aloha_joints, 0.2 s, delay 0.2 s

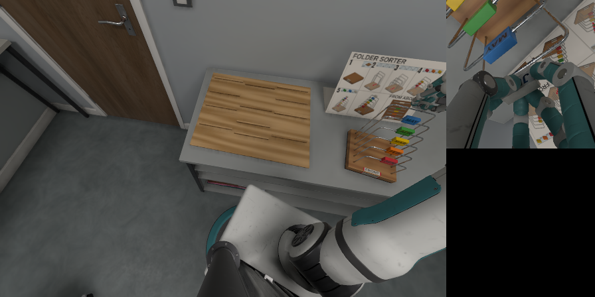R joints 19 29 78 6 61 -28, 689 -192 273, 23 2 -97, 97 11 23, 10, tips 0 -13 147, 28 -9 150, 7 11 149, -7 11 149, -27 -8 150. Torso joints 641. Base. Camera -4 216 765, 37 21 -90, 49 -87 0
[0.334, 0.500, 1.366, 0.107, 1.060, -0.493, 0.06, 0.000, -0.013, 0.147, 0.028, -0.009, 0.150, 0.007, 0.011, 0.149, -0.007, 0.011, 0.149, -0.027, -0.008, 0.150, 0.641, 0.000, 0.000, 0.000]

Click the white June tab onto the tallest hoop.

[0.330, 0.522, 1.355, 0.113, 1.067, -0.526, 0.00, 0.000, 0.000, 0.139, 0.015, -0.005, 0.146, 0.003, -0.001, 0.144, -0.001, -0.002, 0.141, -0.015, -0.005, 0.146, 0.641, 0.000, 0.000, 0.000]
